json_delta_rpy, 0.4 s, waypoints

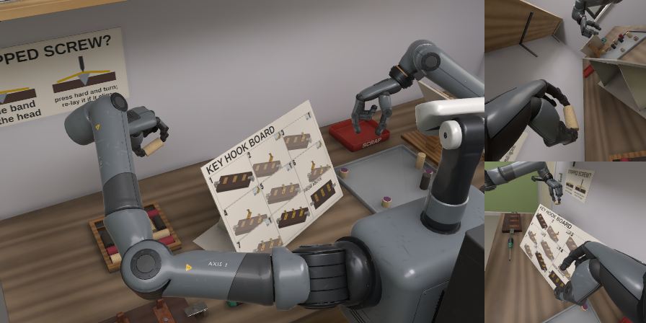R 482 -181 1025, -31 23 -92, 65 76 -3, 19, tips 17 21 123, 26 71 125, 6 43 74, -13 40 66. L 638 342 1034, 33 -27 -90, -29 88 -37, 28, tips 17 -15 123, 26 -74 125, 6 -45 64, -13 -42 57. Base. Camera -441 627 1793, 72 -35 -60, -43 -90 1

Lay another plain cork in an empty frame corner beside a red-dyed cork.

{"right": {"position": {"x": -79.7, "y": -110.8, "z": -57.7}, "rotation": {"roll": -6.9, "pitch": -11.3, "yaw": 19.8}, "thumb": {"thumb_x": 0.1, "thumb_y": 0.2, "thumb_z": 0.0}, "index": {"index_x": 0.0, "index_y": 0.8, "index_z": 0.0}, "middle": {"middle_x": 0.0, "middle_y": 0.0, "middle_z": -0.7}, "ring": {"ring_x": 0.0, "ring_y": 0.0, "ring_z": 0.1}}, "left": {"position": {"x": 15.2, "y": 85.3, "z": -81.2}, "rotation": {"roll": 13.1, "pitch": -7.0, "yaw": -3.4}, "grip": 0.13, "thumb": {"thumb_x": 1.9, "thumb_y": -11.7, "thumb_z": -1.5}, "index": {"index_x": -0.9, "index_y": 11.0, "index_z": -1.9}, "middle": {"middle_x": 0.0, "middle_y": 0.0, "middle_z": -0.1}, "ring": {"ring_x": 0.2, "ring_y": 0.8, "ring_z": 0.4}}}
